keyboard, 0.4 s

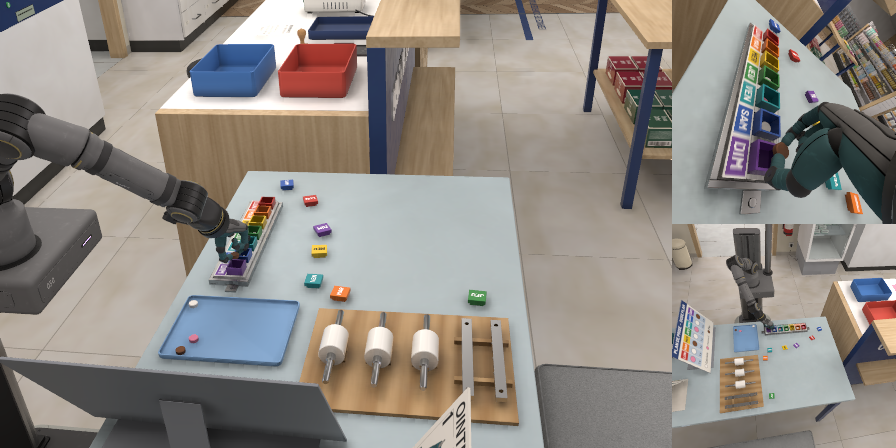R -247 793 1204, 0 100 0, 62 0 78, 6, tips 15 26 90, 15 52 91, 6 38 53. Base. Camera 1682, -3 51 86, 100 5 0

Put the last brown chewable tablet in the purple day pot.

> f13 s1 x6
